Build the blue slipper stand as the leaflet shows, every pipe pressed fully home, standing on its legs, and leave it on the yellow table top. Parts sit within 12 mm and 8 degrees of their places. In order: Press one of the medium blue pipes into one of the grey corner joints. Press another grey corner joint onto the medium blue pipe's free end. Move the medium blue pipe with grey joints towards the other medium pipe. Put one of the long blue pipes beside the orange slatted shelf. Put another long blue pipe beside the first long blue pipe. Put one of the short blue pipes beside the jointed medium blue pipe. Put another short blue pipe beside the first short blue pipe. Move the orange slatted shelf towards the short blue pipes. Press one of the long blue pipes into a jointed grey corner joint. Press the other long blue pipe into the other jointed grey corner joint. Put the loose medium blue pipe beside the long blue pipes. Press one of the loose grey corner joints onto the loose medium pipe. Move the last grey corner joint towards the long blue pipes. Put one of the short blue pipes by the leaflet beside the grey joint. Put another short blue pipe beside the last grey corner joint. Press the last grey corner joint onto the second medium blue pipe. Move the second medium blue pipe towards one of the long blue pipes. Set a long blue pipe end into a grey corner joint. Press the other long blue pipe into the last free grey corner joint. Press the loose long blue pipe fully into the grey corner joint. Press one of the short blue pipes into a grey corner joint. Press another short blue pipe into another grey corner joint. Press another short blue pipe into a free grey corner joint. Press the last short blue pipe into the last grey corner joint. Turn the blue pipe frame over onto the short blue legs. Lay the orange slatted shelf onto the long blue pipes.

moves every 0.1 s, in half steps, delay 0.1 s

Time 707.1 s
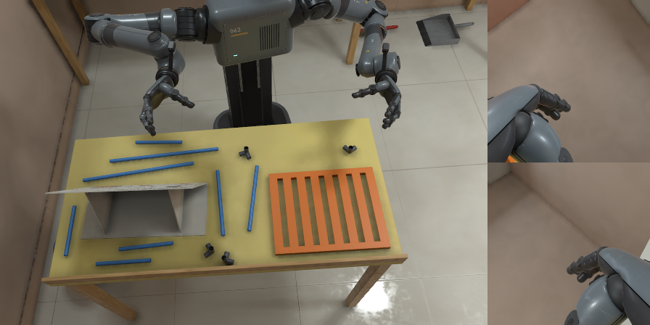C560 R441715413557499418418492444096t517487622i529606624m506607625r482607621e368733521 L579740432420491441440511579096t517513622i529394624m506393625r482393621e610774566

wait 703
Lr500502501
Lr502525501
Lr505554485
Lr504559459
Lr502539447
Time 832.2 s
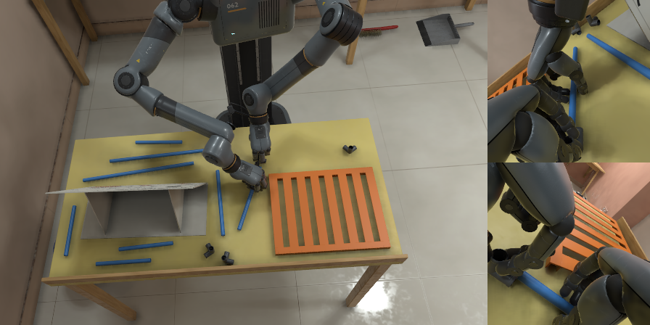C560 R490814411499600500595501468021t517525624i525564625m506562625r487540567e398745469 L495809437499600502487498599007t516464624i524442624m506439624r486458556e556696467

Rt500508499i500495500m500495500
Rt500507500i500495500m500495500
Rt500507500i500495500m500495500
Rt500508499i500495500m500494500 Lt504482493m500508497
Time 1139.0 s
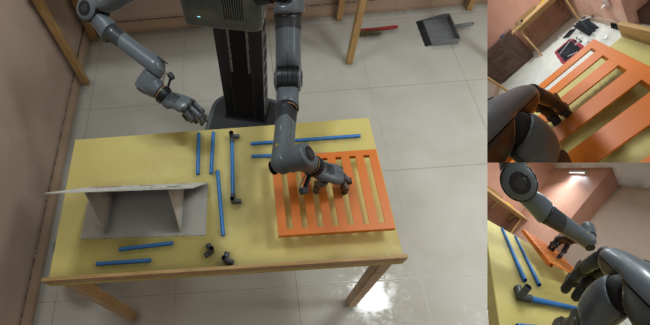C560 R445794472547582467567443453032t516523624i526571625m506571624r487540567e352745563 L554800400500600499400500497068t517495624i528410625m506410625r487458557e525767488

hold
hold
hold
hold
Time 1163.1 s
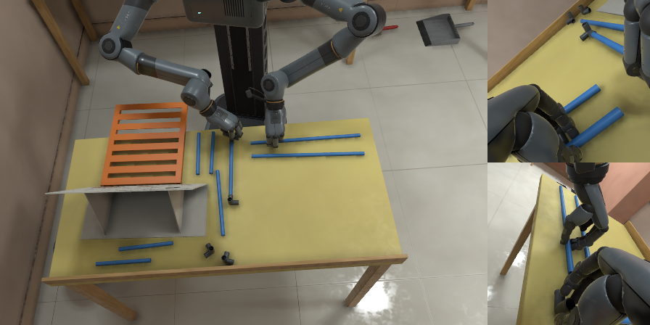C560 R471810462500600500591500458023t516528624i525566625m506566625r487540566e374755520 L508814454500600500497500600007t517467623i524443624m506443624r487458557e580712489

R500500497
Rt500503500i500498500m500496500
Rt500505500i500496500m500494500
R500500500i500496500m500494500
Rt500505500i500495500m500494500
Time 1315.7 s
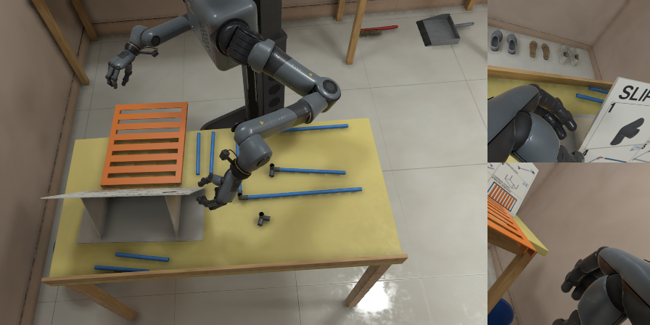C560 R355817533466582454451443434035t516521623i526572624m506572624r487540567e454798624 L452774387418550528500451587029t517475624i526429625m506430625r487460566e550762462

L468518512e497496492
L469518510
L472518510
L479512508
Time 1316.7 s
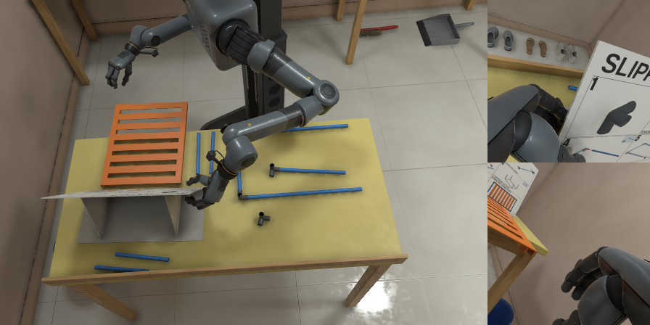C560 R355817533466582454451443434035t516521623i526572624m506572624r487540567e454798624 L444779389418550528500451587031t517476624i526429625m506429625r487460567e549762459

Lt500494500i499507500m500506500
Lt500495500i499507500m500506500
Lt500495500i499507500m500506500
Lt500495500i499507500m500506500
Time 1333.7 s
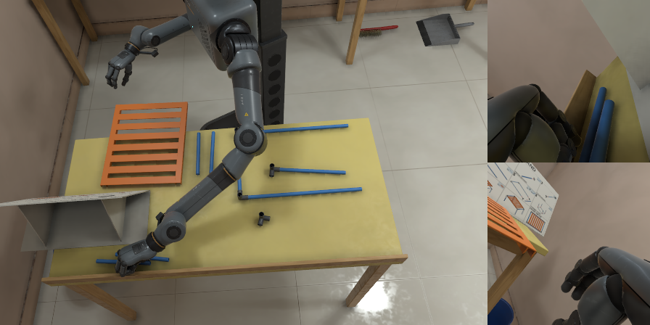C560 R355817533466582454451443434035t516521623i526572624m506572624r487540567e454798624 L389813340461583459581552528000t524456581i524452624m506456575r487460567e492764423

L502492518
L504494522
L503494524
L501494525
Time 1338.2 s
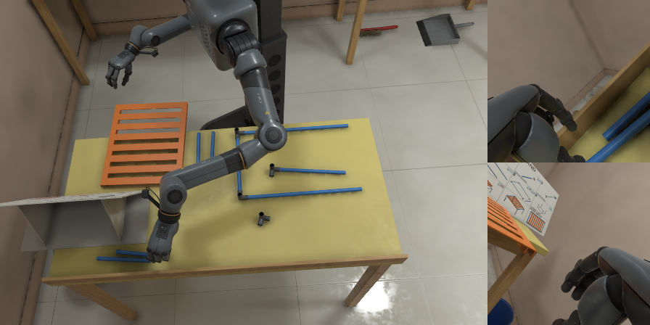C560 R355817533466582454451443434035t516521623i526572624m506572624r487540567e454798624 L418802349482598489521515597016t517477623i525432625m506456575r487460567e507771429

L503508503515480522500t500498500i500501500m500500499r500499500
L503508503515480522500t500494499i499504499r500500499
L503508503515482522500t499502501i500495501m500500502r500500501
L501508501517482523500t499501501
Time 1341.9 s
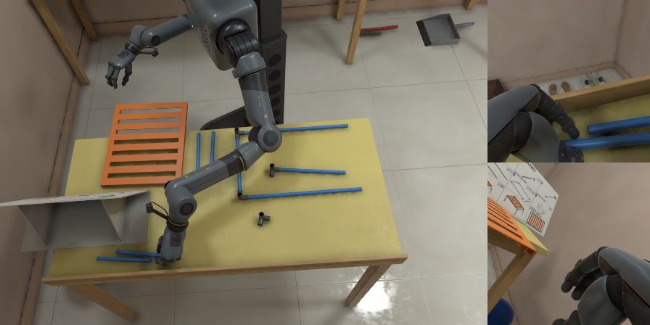C560 R355817533466582454451443434035t516521623i526572624m506572624r487540567e454798624 L415814351450587502489491599002t517468624i524443625m506456575r487460567e503782436

Lt500496499i500502499
Lt501492498i500506498m500500499r500500499
Lt501487496i499511496m500500497r500500497
Lt501485495i499513494
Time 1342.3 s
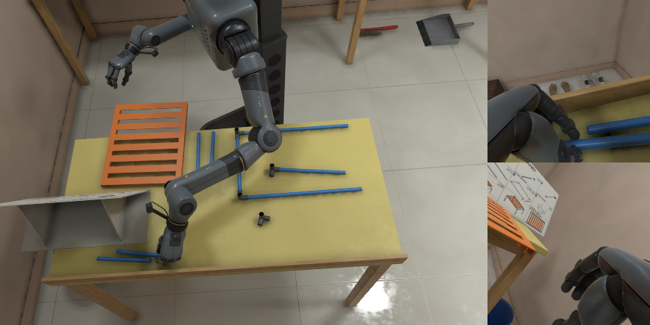C560 R355817533466582454451443434035t516521623i526572624m506572624r487540567e454798624 L415814351450587502488491599000t517467624i524444625m506456574r487460566e503782436

Lm500500497r500500497
Lt502485496i499513495m500500497r500500497
Lt501491498i499507498m500500497r500500497
Lt501492498i499506498m500500497r500500497
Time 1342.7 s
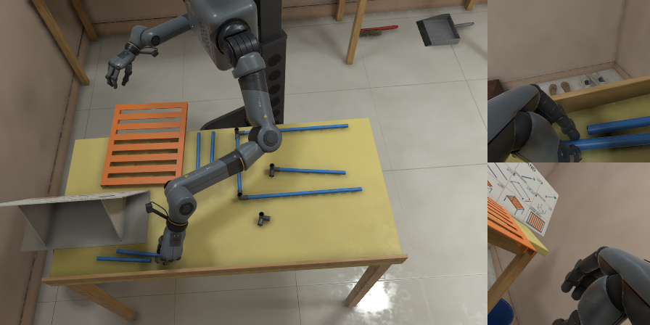C560 R355817533466582454451443434035t516521623i526572624m506572624r487540567e454798624 L415813351450587502488491599000t516466624i524445625m506456570r487459562e503782436

hold
hold
L503502500
L506502500t502492498r500499501
L513498501
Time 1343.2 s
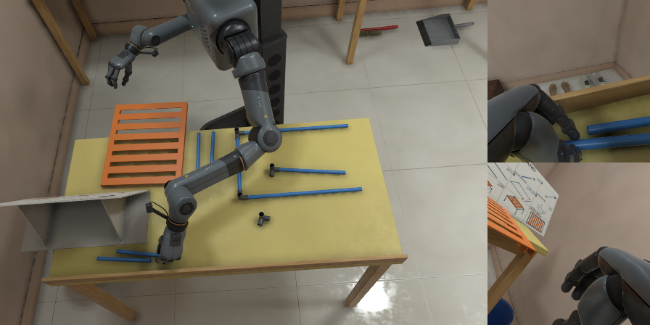C560 R355817533466582454451443434035t516521623i526572624m506572624r487540567e454798624 L415813351450587502488491599000t516466624i524445625m506456568r487460560e503782436

L521496503
L536494502
L548496503
L561500504t500494498
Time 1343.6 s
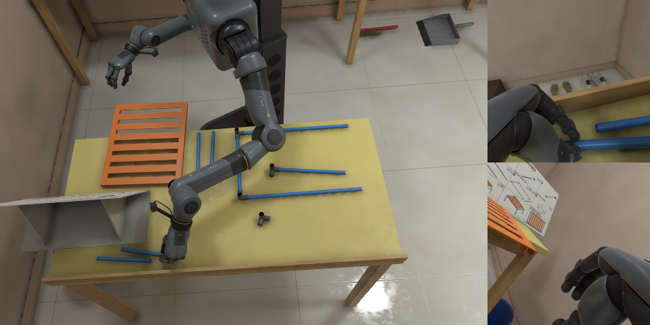C560 R355817533466582454451443434035t516521623i526572624m506572624r487540567e454798624 L421812351450587502488491599000t517463623i524448624m506456568r487459561e509782438

L568502505500498500500
L571504504i500504499
L571504504
L571504504501498499500t500497499
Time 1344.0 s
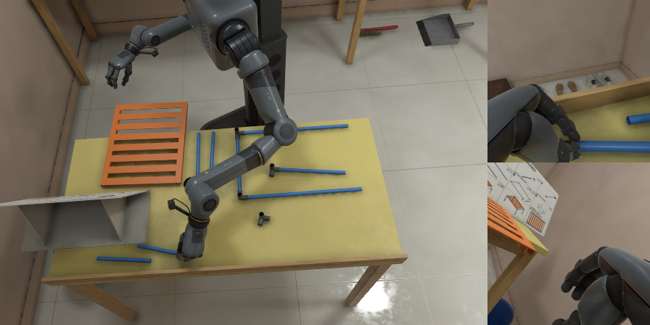C560 R355817533466582454451443434035t516521623i526572624m506572624r487540567e454798624 L435812352450587501487491599000t517461623i524448624m506456568r487459561e519781443

L571504504e545490524
L571504504501496499500e545488524
L571504504501496499500
L571504504501496499500
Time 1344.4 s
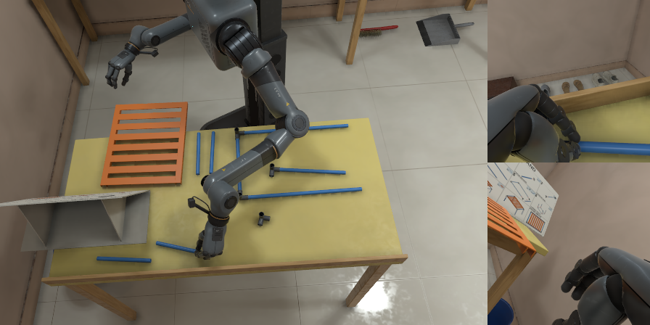C560 R355817533466582454451443434035t516521623i526572624m506572624r487540567e454798624 L450812353451587500485491599000t517462623i524449624m506456568r487459561e529779449

L571504504501496499500
L573504506501496499500
L573504506501496499500
L573504506500496497500
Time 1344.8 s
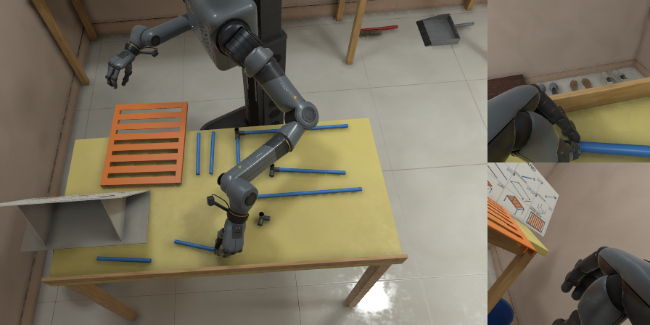C560 R355817533466582454451443434035t516521623i526572624m506572624r487540567e454798624 L465812354451587499482491598000t517462623i524449624m506456568r487459561e536778455

L570504506
L571504504501496499500e531484528
L571504504501496499500
L573504506501496499500
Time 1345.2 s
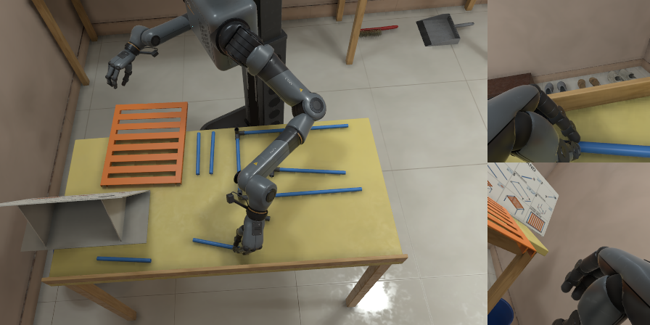C560 R355817533466582454451443434035t516521623i526572624m506572624r487540567e454798624 L480812355452588498480491598000t517462623i524449624m506456568r487459561e543775461

L573504506500496497500
L571504507500496497500
L571504507501496499500
L571504507501494499500
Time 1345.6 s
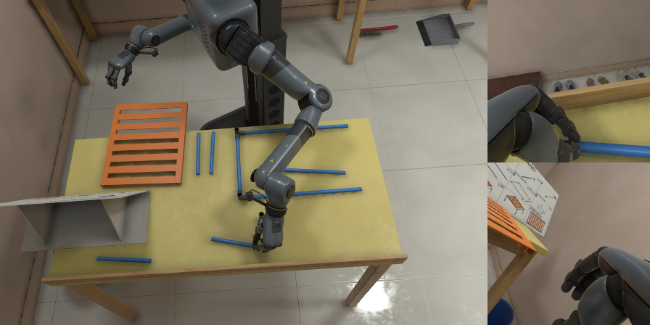C560 R355817533466582454451443434035t516521623i526572624m506572624r487540567e454798624 L495812357453588496477492597000t517462623i524449624m506456568r487459561e547772468

L573504509501494496500
L571504510500494494500e520482526
L570504512500494494500
L572504513501494496500
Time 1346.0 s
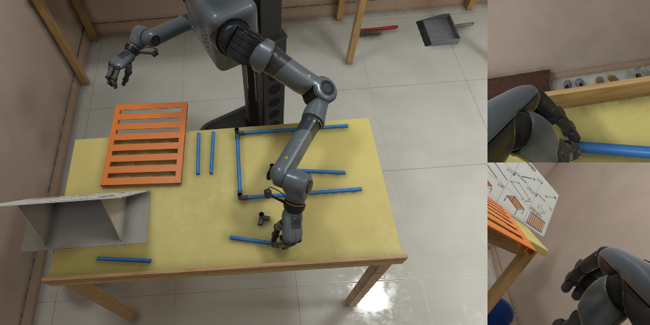C560 R355817533466582454451443434035t516521623i526572624m506572624r487540567e454798624 L510812359456590494473493596000t517461623i524449624m506456568r487459561e551769473

L570504512501494496500m500500501e506504524
R500500500 L570506512501494493500e497516524
L569508513503492494500t501496499e497512521
L563508513503492494500t501495499i500505498m500500499e495514520
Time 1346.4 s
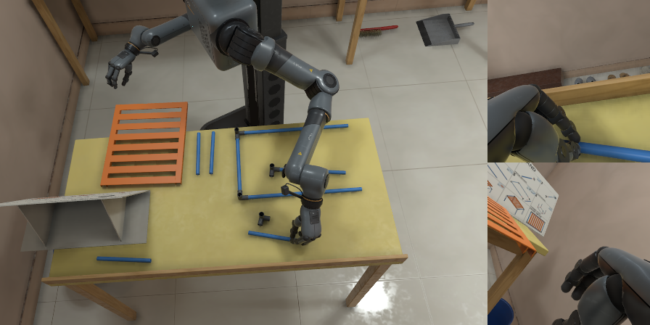C560 R355817533466582454451443434035t516521623i526572624m506572624r487540567e454798624 L525812361460591493469494595000t517461623i524449624m506456569r487459561e552770478

L554510511501494493500t501494498r500500499e491520516
L539510508501496496500t501493498i500507497m500500498r500500498e492516512
L524512506503496497500t501492498i499508497m500499498
L513512504t501491497i499509496m500500498r500499498
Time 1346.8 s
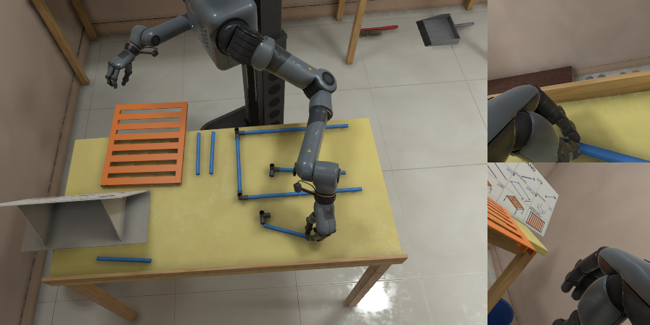C560 R355817534466582454451443434035t516521623i526572624m506572624r487540567e454798624 L535812363463592491465495593000t517461623i524449624m506456567r487459560e551773481

Lm500499498r500499498
hold
Lt501493498i499507497m500500498
L504512501t501497499i500503499m500501500r500500501
L504506501m500501502r500501502
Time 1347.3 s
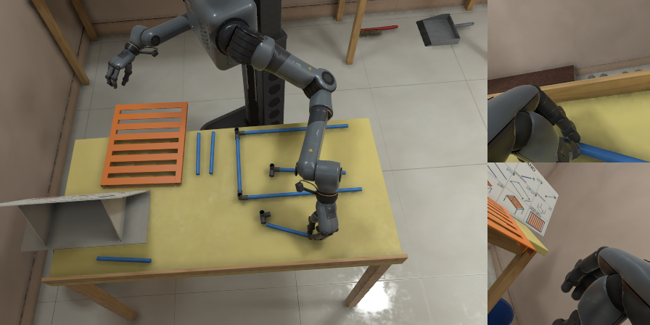C560 R355817534466582454451443434035t516521623i526572624m506572624r487540567e454798624 L536812363463593491464495593000t517461623i524449624m506456565r487458558e551773481

L503498500t501496499i500504498
L501480499t501495498i500506497
L497464497t501494498
L486454498t501493498i500507498m500500499r500499499e498502493
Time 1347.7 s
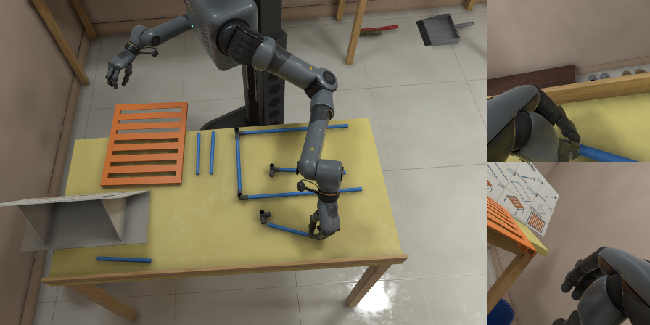C560 R355817533466582454451443434035t516521623i526572624m506572624r487540567e454798624 L536808363464593492464494593000t517460622i524450623m506456567r487459559e552771481

L470456497500502500500t501493498i499507498e489516488
L446464492499504501500t501498499i500501499m500500501r500500501e486516482
L426476487500506503500t501507501i501491501m500500506r500501505
L409484485500508503500t500513501i501484501r500502507
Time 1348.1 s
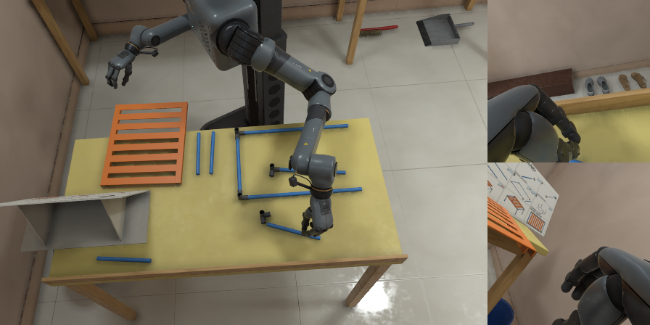C560 R355817533466582454451443434035t516521623i526572624m506572624r487540567e454798624 L526800362463592492466494594000t517461622i524448624m506456568r487458560e550774477

L400488486500508503500t500513501i501485501m500500506r500501506
L399490487500506503500m500500504
L400490486500506503500
L399490485500508503500
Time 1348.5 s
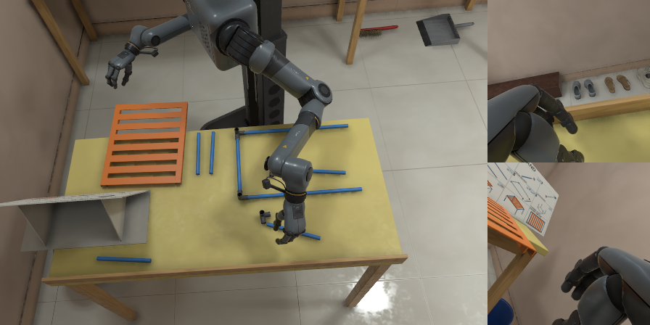C560 R355817533466582454451443434035t516521623i526572624m506572624r487540567e454798624 L504798359461592495471493596012t517474623i525433625m506456575r487459566e545776469

L396490485500508503500e476502452
L397492486499506504500e473502455
L399494487499506504500e469506456
L399498487497504506500e464510460
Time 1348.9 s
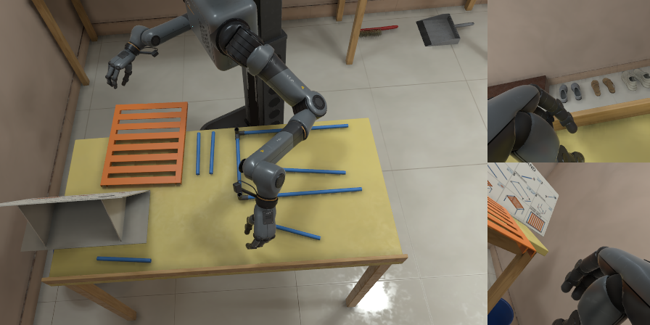C560 R355817533466582454451443434035t516521623i526572624m506572624r487540567e454798624 L482796356458591496476493597013t517474623i525433625m506456575r487459566e539777458

L399504487495502509500e460514464
L397510489494500510500
L399514490494500510500
L399512490494500510500
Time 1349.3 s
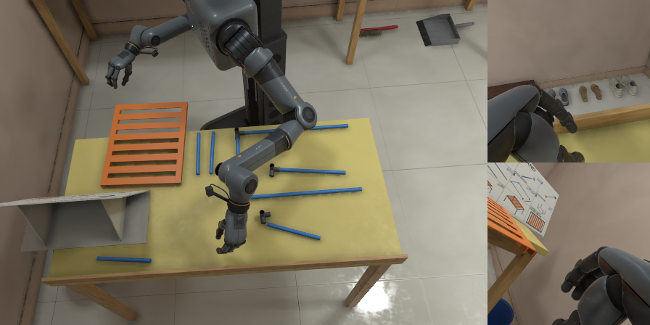C560 R355817533466582454451443434035t516521623i526572624m506572624r487540567e454798624 L459798353452588493477495597013t517474623i525433625m506456575r487459566e530780451

L399512490495498512500
L399512490494498513500
L400514492494500510500e443518476
L403514491494500510500e442514478
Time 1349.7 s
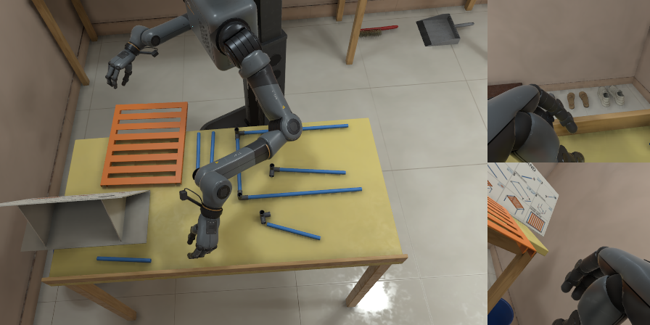C560 R355817533466582454451443434035t516521623i526572624m506572624r487540567e454798624 L437801351445583490477497597013t517474623i525433625m506456575r487459566e517785445

L409512491495498509500e439512481
L416512492496498507500
L424512492
L437510492
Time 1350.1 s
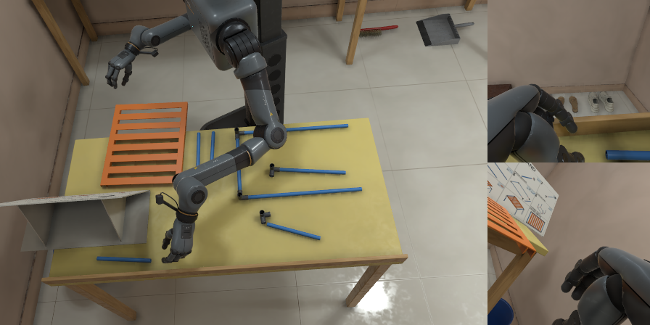C560 R355817533466582454451443434035t516521623i526572624m506572624r487540567e454798624 L419803348442580487476499597013t517474623i525433625m506456575r487459566e504787441

L452508494
L467506498
L480502498
hold
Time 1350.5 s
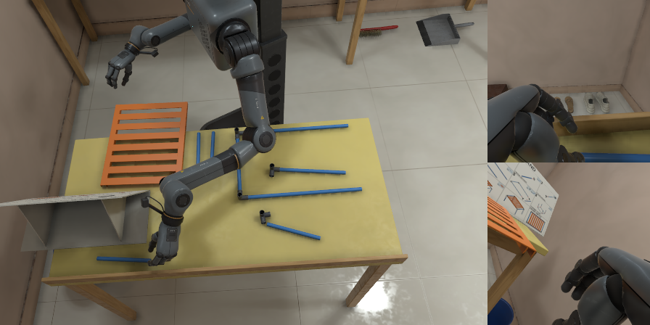C560 R355817533466582454451443434035t516521623i526572624m506572624r487540567e454798624 L411804347442580487476499597013t517474623i525433625m506456575r487459566e497787440

L497500500
hold
hold
L494502500503502500500
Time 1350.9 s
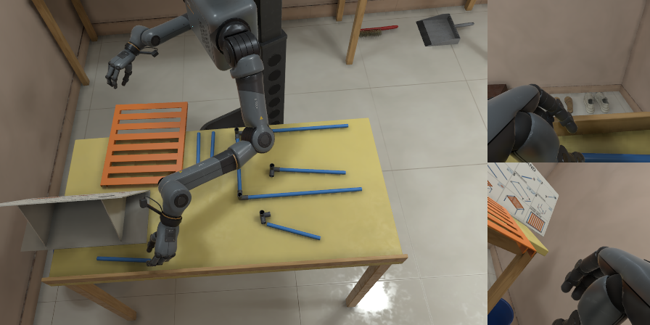C560 R355817533466582454451443434035t516521623i526572624m506572624r487540567e454798624 L410804347441580487476499597013t517474623i525433625m506456575r487459566e497787440

L487506499506504500500
L477510498508506500500
L472512499511508499500
L472514499511508499500
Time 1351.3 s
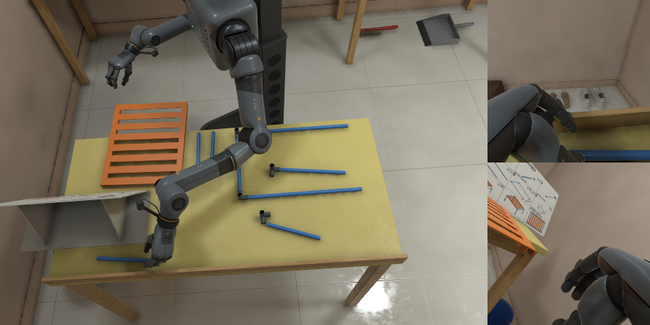C560 R355817533466582454451443434035t516521623i526572624m506572624r487540567e454798624 L406807348441581494480493598013t517474623i525433625m506456575r487459566e493786437

L476514500508508500500
L486518501506504500500
L494520500503502500500
L500522500
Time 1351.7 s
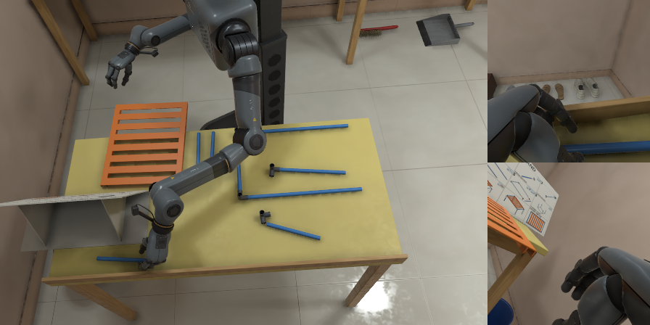C560 R355817533466582454451443434035t516521623i526572624m506572624r487540567e454798624 L402811348441581500484488598013t517474623i525433625m506456575r487459566e489785436

L500520500
L500516500
L500514500
L501512499
